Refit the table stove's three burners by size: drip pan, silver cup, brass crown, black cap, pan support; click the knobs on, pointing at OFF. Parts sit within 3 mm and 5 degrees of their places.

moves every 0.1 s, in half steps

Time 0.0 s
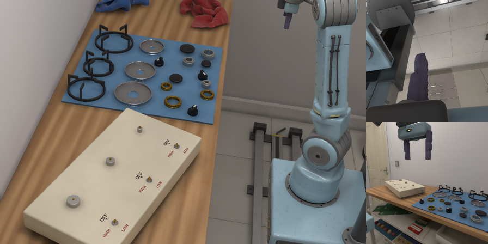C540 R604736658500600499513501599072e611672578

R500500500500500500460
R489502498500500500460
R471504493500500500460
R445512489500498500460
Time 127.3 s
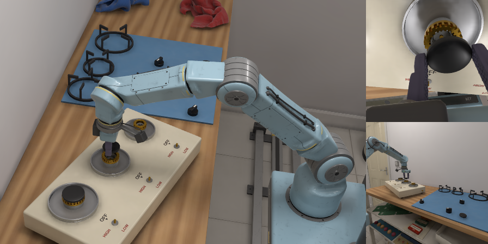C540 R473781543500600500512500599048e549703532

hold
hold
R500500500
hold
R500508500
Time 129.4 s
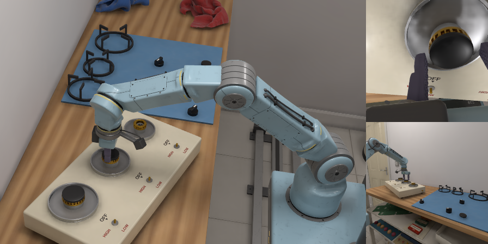C540 R472784543500600500512500599057e549704531

R523464520
R543468540500500500491
R562474556
R571484564
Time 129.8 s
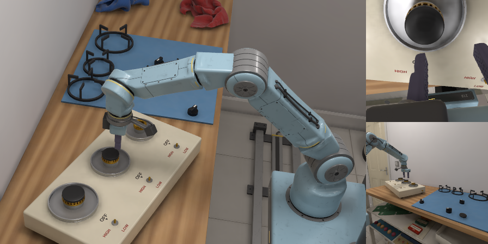C540 R481777550499600500512500599048e556696535

R576492567
R576494570
R573498568
R575498569
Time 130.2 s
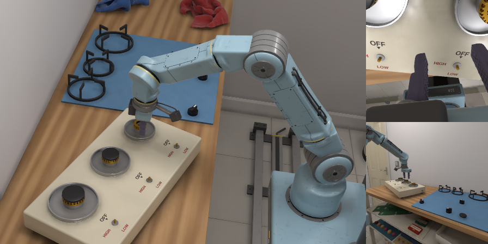C540 R497776564499600500512500599048e566687541

R576498570
R575498569
R576500567
R576502567
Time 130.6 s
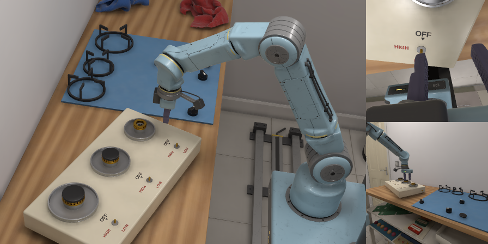C540 R514776579499600500512500599048e576681548

R576502570
R575502569
R572500565
R568500560e524490518
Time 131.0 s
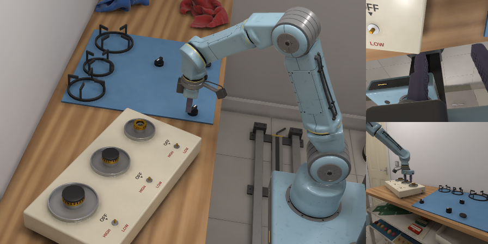C540 R530776594499600500512500599048e584678554

R554502549
R538502534
R519500519
hold
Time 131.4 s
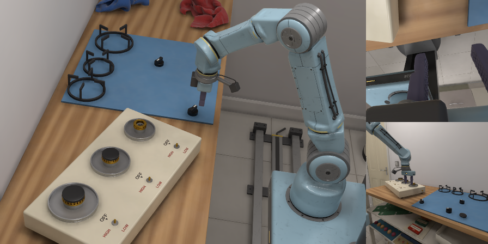C540 R539776602499600500512501599048e587677556

R500500500
hold
B500499500
B500495500
B500487500
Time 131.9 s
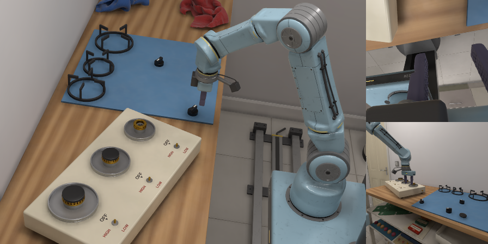C540 R539776602499600500512500599048e587677557

B500477500
B500467500
B500458500
B500451500
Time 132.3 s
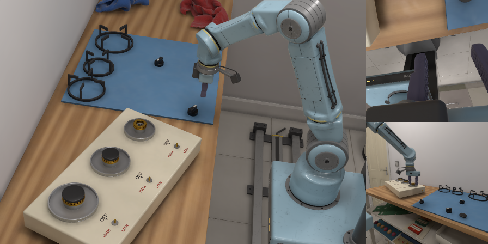C540 R540776616499600500512500599048e588677570

B500446500
B500440500
B500437500
B500434500
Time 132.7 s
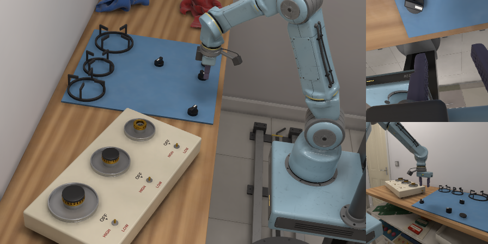C540 R544776641499600500512500599048e592677595

B500434500
B500433500
B500435500
B500439500
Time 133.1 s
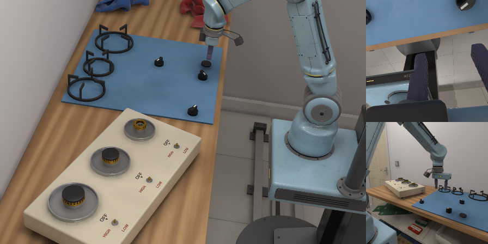C540 R547776670499600500512500599048e595677624

B500444500
B500450500
B500456500
B500464500
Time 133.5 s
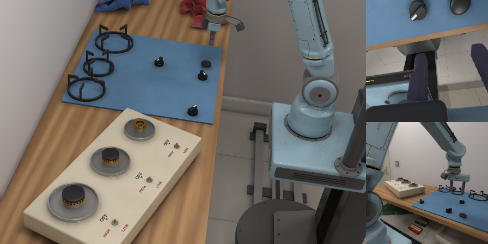C540 R550776692499600500512500599048e598677646

B500473500
B500483500
B500493500
hold
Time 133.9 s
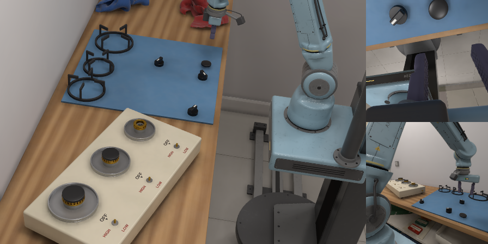C540 R551776700499600500512501599048e599677654

hold
hold
hold
hold
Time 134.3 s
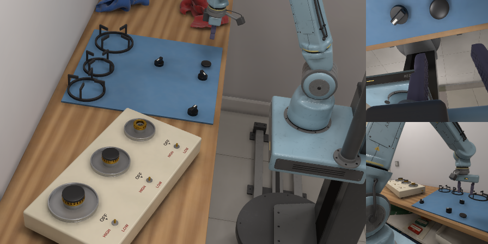C540 R551776700499600500512500599048e599677654

R500516500
R502534501
R501560503
R501578503
